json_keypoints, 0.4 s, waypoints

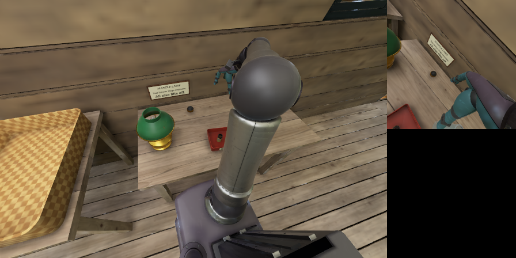R 532 -188 334, 0 1 -100, 96 28 0, 96, tips 15 -12 123, 24 101 126, 6 106 126, -10 40 66, -21 39 59. Base. Head -17 52. Camera 14 131 730, 59 -18 -79, -29 -96 0
{"arm": {"points": [533.1, -189.1, 454.0, 476.7, -204.1, 334.1, 588.2, -172.0, 333.8], "thumb": [14.9, -12.4, 122.6], "index": [23.5, 101.5, 125.7], "middle": [6.0, 105.8, 125.9], "ring": [-9.9, 40.2, 65.8], "little": [-21.1, 39.1, 59.3]}, "base": [0.0, 0.0, 0.000], "head": [-0.296, 0.906]}

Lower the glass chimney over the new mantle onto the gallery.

{"arm": {"points": [535.7, -326.7, 390.5, 477.5, -326.8, 270.6, 593.5, -325.7, 270.4], "thumb": [14.9, -12.7, 123.5], "index": [23.9, 105.6, 123.7], "middle": [6.0, 105.7, 125.7], "ring": [-10.0, 40.3, 65.7], "little": [-20.9, 38.8, 59.2]}, "head": [-0.295, 0.905]}
